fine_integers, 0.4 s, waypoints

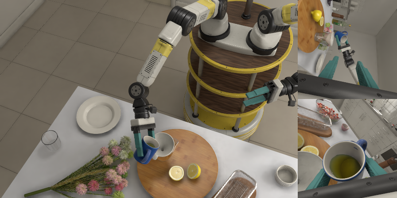R 923 -176 213, 74 43 -51, 66 -33 67, 77. L 562 150 288, 67 -74 0, 0 0 100, 50. Camera 1422 131 1437, -50 -27 -82, -40 92 -6
92304,-17588,21325,19514,16918,14382,7692,56197,15003,28824,14913,5754,5755,4960

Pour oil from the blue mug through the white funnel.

92301,-17697,21627,18773,16814,14403,6699,56177,14929,28809,14964,5706,5792,4960
